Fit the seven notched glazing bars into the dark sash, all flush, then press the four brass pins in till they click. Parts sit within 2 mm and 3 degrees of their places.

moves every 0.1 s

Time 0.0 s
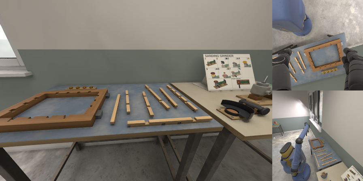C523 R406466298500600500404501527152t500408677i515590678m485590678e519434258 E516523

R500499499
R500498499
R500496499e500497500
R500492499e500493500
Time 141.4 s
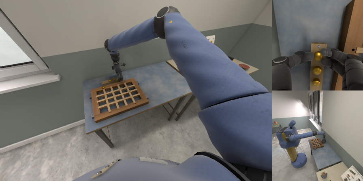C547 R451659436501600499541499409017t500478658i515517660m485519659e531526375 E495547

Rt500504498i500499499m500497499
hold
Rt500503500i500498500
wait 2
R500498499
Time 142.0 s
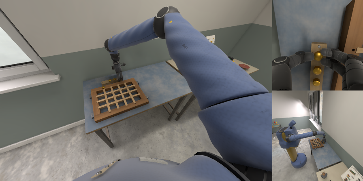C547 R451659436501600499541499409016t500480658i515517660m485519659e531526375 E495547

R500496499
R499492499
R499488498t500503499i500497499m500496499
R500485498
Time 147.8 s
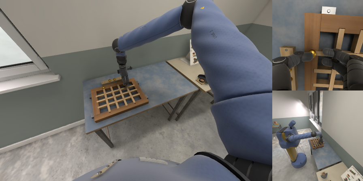C547 R468653414501600501541500409024t500476657i515523660m485523660e557516375 E495547

R498492498t500498505e496496499
R489487505499500500500e487495499
R477484512t500500501
R468488517t500501498
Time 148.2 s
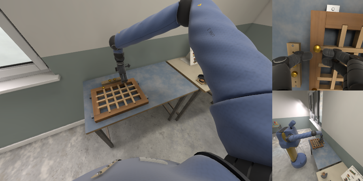C547 R464649416501600499541499409026t500474662i515523660m485523660e553514374 E495547

R463493521t500501497
R462498522501500500500
R463501521
R468504518
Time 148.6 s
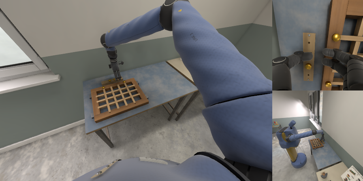C547 R447648426501600499541499409025t500475659i515523660m485523660e536517374 E495547

R473505515501500501500
R482505510
R489505506
R495503502
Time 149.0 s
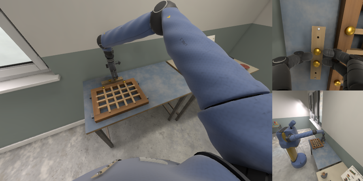C547 R440651430500600499541499409025t500475659i515523660m485523660e526522373 E495547

hold
hold
hold
R500504500
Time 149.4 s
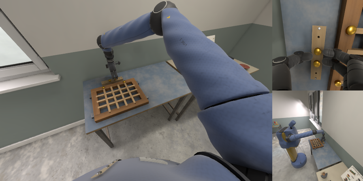C547 R440651431500600500541500409025t500475659i515523660m485523660e526522373 E495547

R500510501
R499514500
R499513499
R499512499
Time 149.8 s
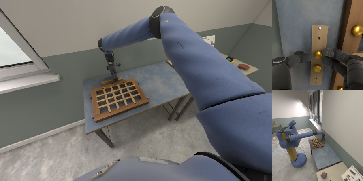C547 R440657431500600500541500409025t500475659i515523660m485523660e525526374 E495547

R499509499e494507500
R499505499
hold
hold
Rt500505500i500495500m500495500
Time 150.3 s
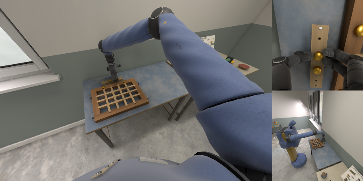C547 R440658431500600500541500409025t500475659i515522660m485523660e524527374 E495547

hold
hold
Rt500499500i500496501m500500501
Rt500498500i500496501
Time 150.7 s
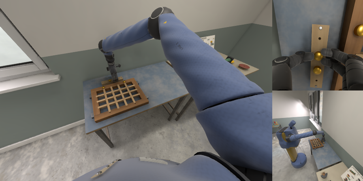C547 R440658431500600500541500409017t500479659i515517660m485520660e524527374 E495547

Ri500495500
Rt500502499i500500499m500499500
Rt500504498i500500499m500498499
Rt500505498
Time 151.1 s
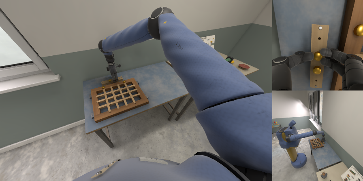C547 R440658431500600500541500409017t500478658i515516659m485519660e524527374 E495547

Ri500498500m500497500
hold
Rm500497499
hold
R500499499
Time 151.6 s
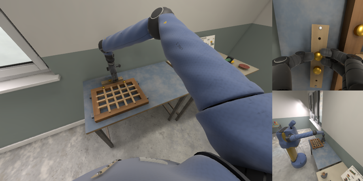C547 R440658431500600500541500409016t500479658i515516660m485519660e524527374 E495547

R500496499
R500493499
R500490499
R500486498
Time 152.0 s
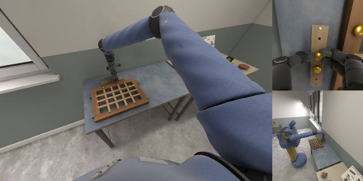C547 R440656431500600500541500409016t500480658i515516660m485519660e525525374 E495547

R501481496
R507480487
R516482474
R526487462
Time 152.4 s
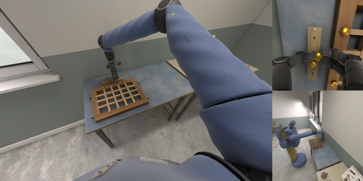C547 R442650427500600500541500409015t500480658i515516660m485519660e532519373 E495547

R531493456
R532497453e543490501
R532499452e540490499
R531500453t500503499i500497498m500496498
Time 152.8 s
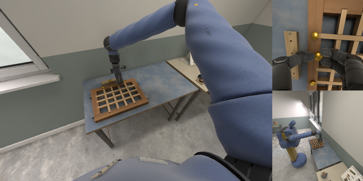C547 R455648410500600501541501409015t500480658i515516660m485519660e551513374 E495547

R532499453
R532499453
R533500452
R532500452e533498496
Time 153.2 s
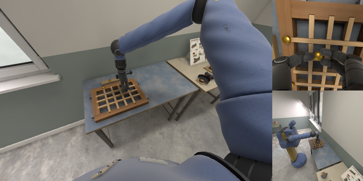C547 R471648388500600501541501409015t500480658i515516660m485519660e567511373 E495547

R532500453e531495494
R532500453e530496494
R532500452e530499494
R530500456e528499494
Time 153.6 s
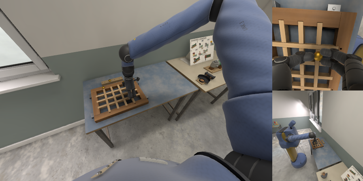C547 R483648371500600501541501409015t500480658i515516660m485519660e580508370 E495547

R526501461
R519501470
R512502480t500502500
R506501489i500498499m500496499
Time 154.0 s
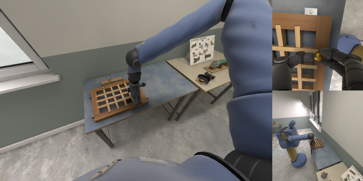C547 R494648356500600501541501409015t500480658i515516660m485519660e587508369 E495547

Rt500501500
R500499498t500502500m500497499
hold
hold
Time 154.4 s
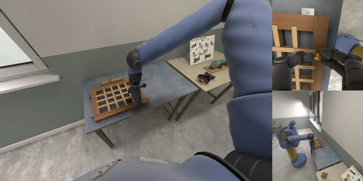C547 R495649355500600500541500409016t500479659i515516660m485519660e587508369 E495547

R500503498
R500507497
R500508498
R499505499
